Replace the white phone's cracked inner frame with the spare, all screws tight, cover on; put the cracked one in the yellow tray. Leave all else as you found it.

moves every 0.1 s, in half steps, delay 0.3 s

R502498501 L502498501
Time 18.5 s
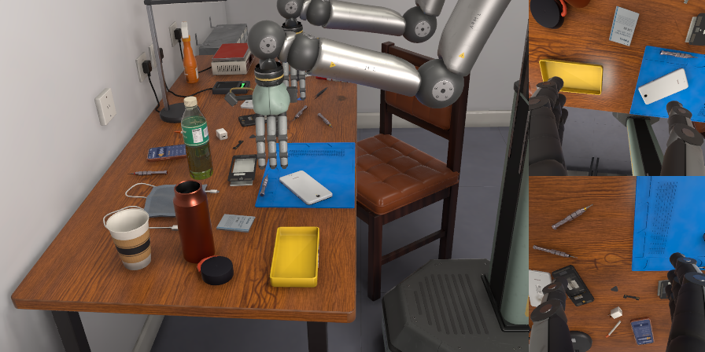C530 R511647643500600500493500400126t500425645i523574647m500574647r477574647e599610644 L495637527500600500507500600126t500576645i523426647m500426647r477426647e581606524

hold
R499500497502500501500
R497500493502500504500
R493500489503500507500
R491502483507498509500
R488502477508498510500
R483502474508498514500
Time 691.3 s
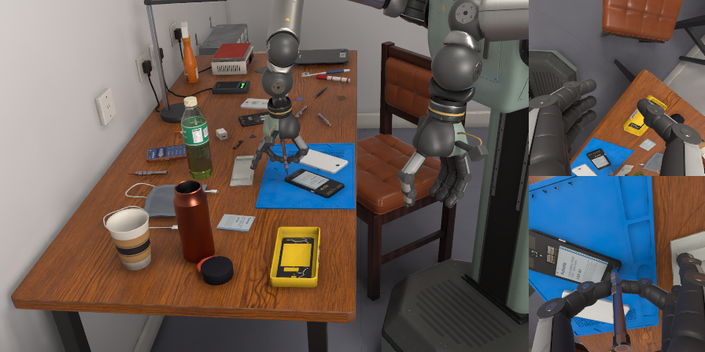C530 R500673575502600509404500528005t500487629i523581644m500510631r477581644e515564631 L563636465484598493411483459053t500536645i523466646m500466646r477466646e641552442

hold
hold
hold
hold
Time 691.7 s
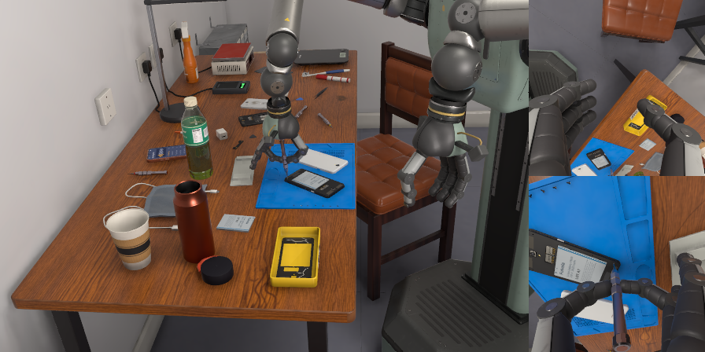C530 R500673575502600509404500528005t500487629i523581644m500510631r477581644e515564631 L563636465484598493411483459053t500536645i523466646m500466646r477466646e641552442

hold
R501502503
R502504504
hold
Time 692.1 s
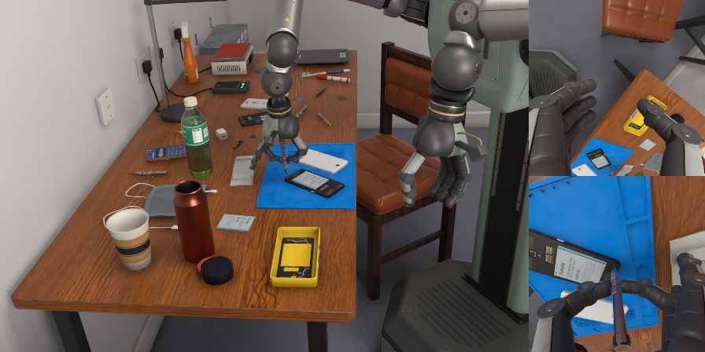C530 R500673575502600509404500528005t500487629i523581644m500510631r477581644e515564631 L563636465484598493411483459053t500536645i523466646m500466646r477466646e641552442

R501502503500508500500
R502502504500550500500
R504502505500594500500
R504502505500616500500e495526525
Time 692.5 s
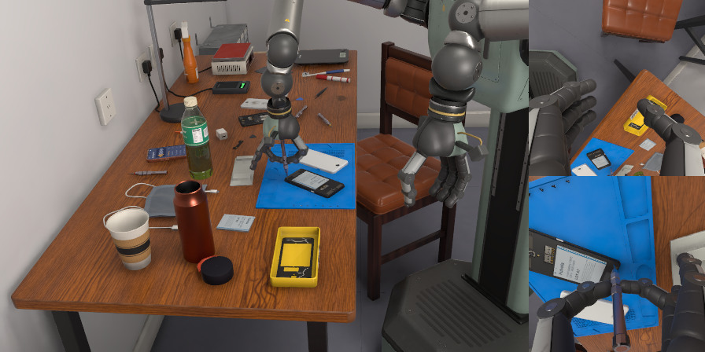C530 R500674575503600509406499534005t500487629i523581644m500510631r477581644e515565631 L563636465484598493411483459053t500536645i523466646m500466646r477466646e641552442

R506502506500618500500
R507502504500620500500
R508502502500620500500
R506502501500620500500e499524532
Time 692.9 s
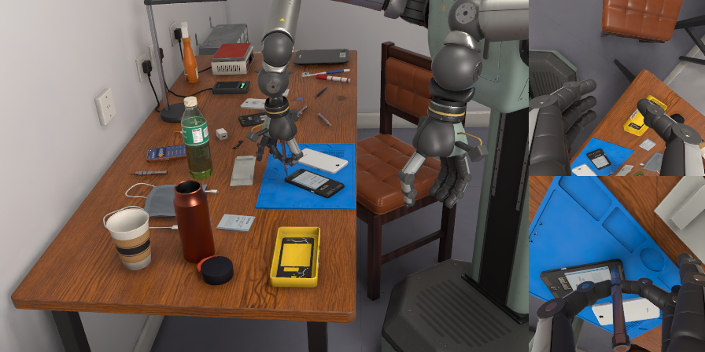C530 R500673576507600504453500588005t500487629i523581644m500510631r477581644e514570637 L563636465484598493411483459053t500536645i523466646m500466646r477466646e641552442

R506502501500618500500
R507502500500620500500
R507502500500620500500
R505502499500618500500e501520517
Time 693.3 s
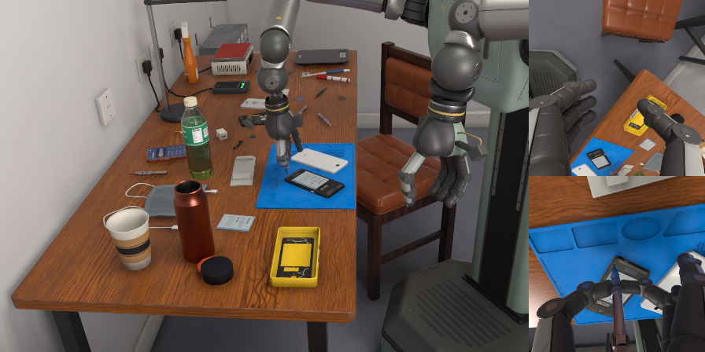C530 R501673575508600497539500592005t500487629i523581644m500510631r477581644e514575644 L563635465484598493411483459053t500536645i523466646m500466646r477466646e641552442

R505502496500620500500
R504502498500620500500
R502502497500618500500e498512499
R502502497500620500500
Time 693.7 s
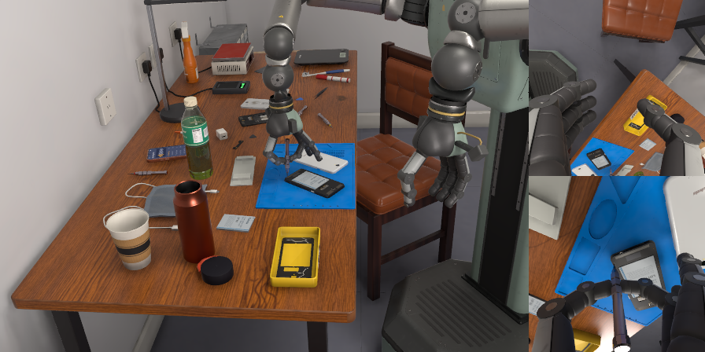C530 R502674575502600492596501527005t500487629i523581644m500510631r477581644e514580649 L563635465484598493411483459053t500536645i523466646m500466646r477466646e641552442

R502502497500620500500
R499502497500618500500e494502478
R499502497500620500500e495480469
R498502499500622500500e496468463
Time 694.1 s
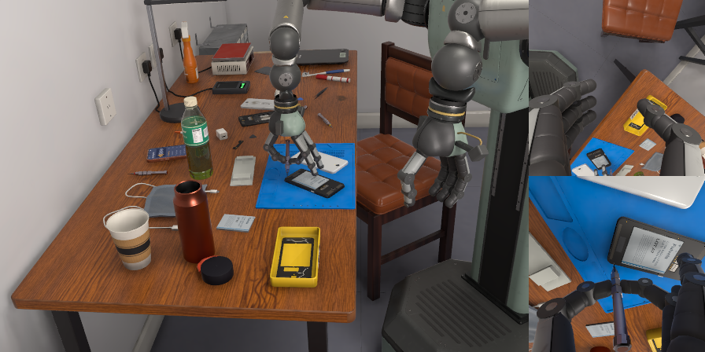C530 R501673574494600493582501442005t500487629i523581644m500510631r477581644e514582649 L563636465484598493411483459053t500536645i523466646m500466646r477466646e641552442

R497502501500620500500e498462460
R497502501499618502500e499466462
R496502502499620502500e499478462
R498502503500622500500e499484467
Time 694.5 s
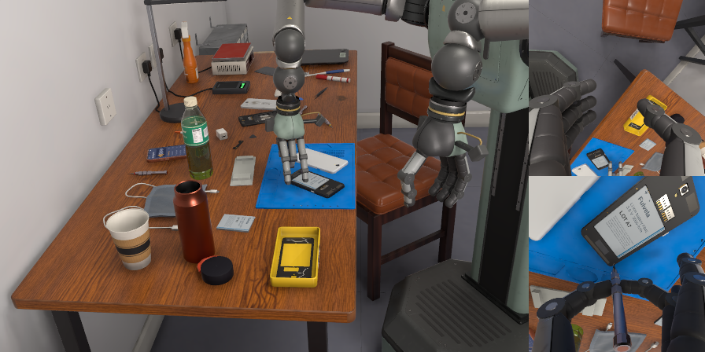C530 R500674574491600500507500400005t500487629i523581644m500510631r477581644e513576642 L563635465484598493411483459053t500536645i523466646m500466646r477466646e641552442

R498502503500620500500
R500502504500620500500e497508482
R499502506500612500500e499498486
R500502504499570502500
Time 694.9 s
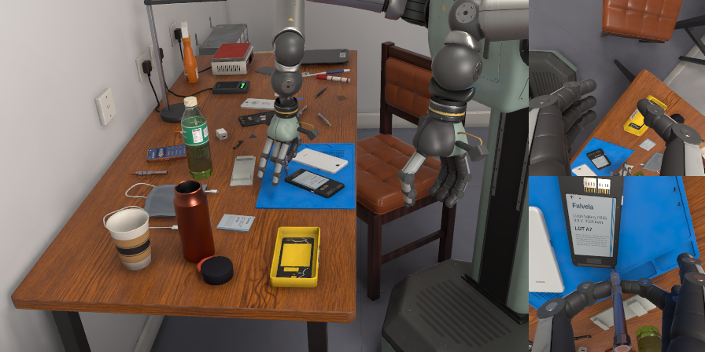C530 R500674574494600508420500441005t500487629i523581644m500510631r477581644e513573635 L563636464484598493411483459053t500536645i523466646m500466646r477466646e641552442

R501502503499526502500e500496496
hold
R502502501
R502500501
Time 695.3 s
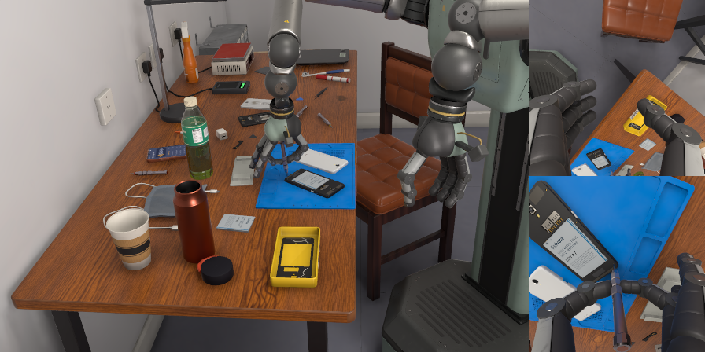C530 R499674575498600509402499480005t500487629i523581644m500510631r477581644e513572634 L563635465484598493411483459053t500536645i523466646m500466646r477466646e641552442

R502492501
R502486501500492500500
R502488501500454500500
R503494499500412500500e504484500
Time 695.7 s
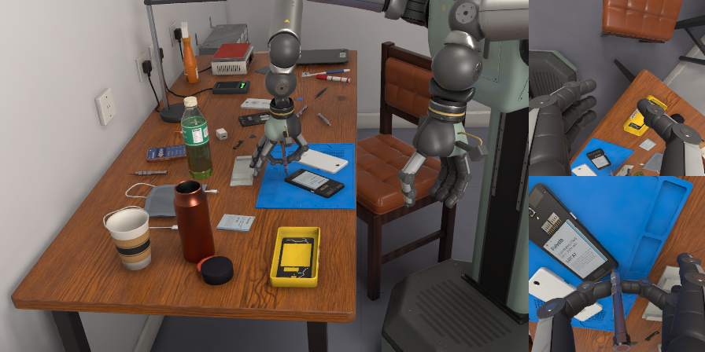C530 R499673574498600509402499479005t500487629i523581644m500510631r477581644e513571634 L563636465484598493411483458053t500536645i523466646m500466646r477466646e641552442

R504498498500392500500
R504498498500390500500e505482508
R504498500501388498500
R504498500500390500500e506484513
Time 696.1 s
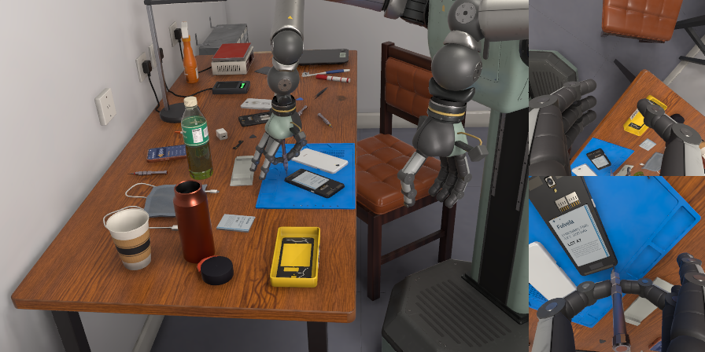C530 R500672574492600506435500424005t500487629i523581644m500510631r477581644e514568635 L563636465484598493411483459053t500536645i523466646m500466646r477466646e641552442

R504498500498390499500
R506498501498390499500e503504527
R507500504500390500500
R504500505500390500500
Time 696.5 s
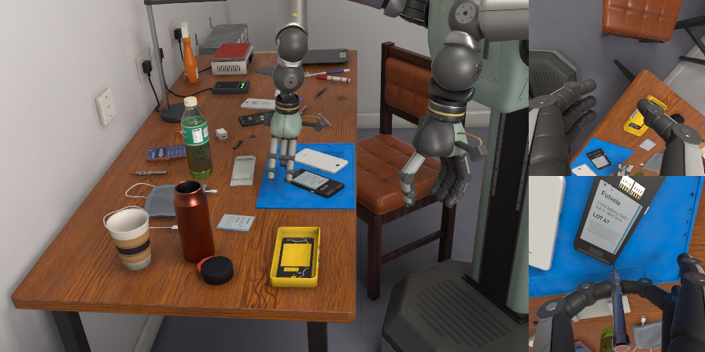C530 R500672573490600500502500400005t500487629i523581644m500510631r477581644e515565638 L563636465484598493411483458053t500536645i523466646m500466646r477466646e641552442

R502498504500388500500e501512522
R503498502500388500500
R504498505500390500500
R501498505500388500500e498510511
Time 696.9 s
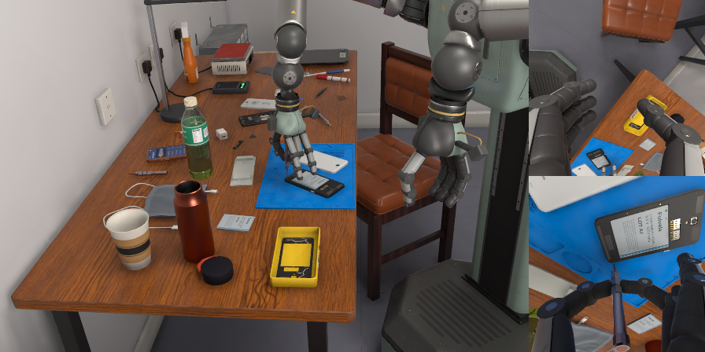C530 R501672574494600493575500434005t500487629i523581644m500510631r477581644e516566644 L563636465484598493411483459053t500536645i523466646m500466646r477466646e641552442

R501498505500388500500
R501500505500388500500e497506493
R500498504500388500500e496506491
R500498504500390500500
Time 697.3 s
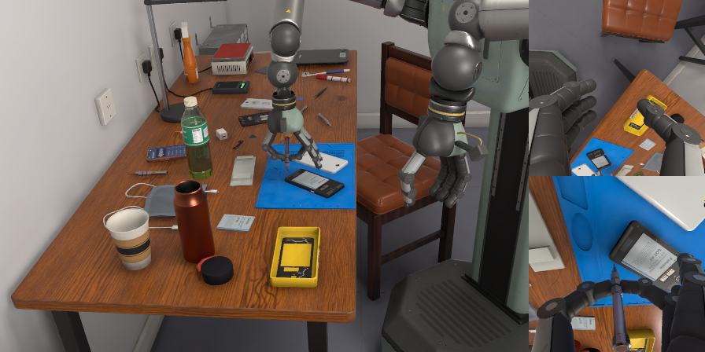C530 R502672575501600491599500511005t500487629i523581644m500510631r477581644e516567646 L563635465484598493411483459053t500536645i523466646m500466646r477466646e641552442

R498498503500390500500e495502481
R498498503500388500500
R499498502500388500500
R499498502500388500500e496500472
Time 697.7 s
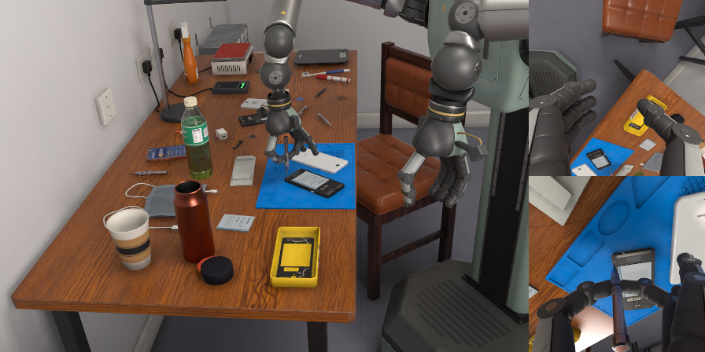C530 R501672575507600495559500581005t500487629i523581644m500510631r477581644e515568644 L563636465484598493411483459053t500536645i523466646m500466646r477466646e641552442

R497498501500388500500
R497500501500388500500
R497498501500388500500e498494471
R498498499500390500500
